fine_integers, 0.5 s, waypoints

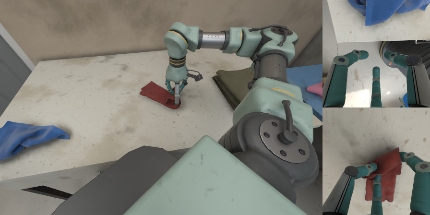R 369 -404 827, -6 -4 -100, 26 97 -5, 36, tips 0 -7 145, 48 28 147, -12 10 148. L 491 296 898, 0 -25 -97, -1 -97 25, 39, tips 0 28 146, 24 -14 147, -24 -14 146. Base. Head -42 50. Camera 82 -52 1261, 48 -43 -77, -67 -74 0
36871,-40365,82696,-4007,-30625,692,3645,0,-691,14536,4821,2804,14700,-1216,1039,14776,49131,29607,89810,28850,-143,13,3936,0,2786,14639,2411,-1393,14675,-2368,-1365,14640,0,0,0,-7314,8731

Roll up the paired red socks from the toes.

37711,-39439,83860,-5028,-27679,4220,2141,0,-98,14239,4784,2780,14707,-186,111,14173,49100,29618,89782,28834,-144,11,3941,0,2753,14656,2448,-1454,14664,-2381,-1362,14635,2,8,5,-7311,8732
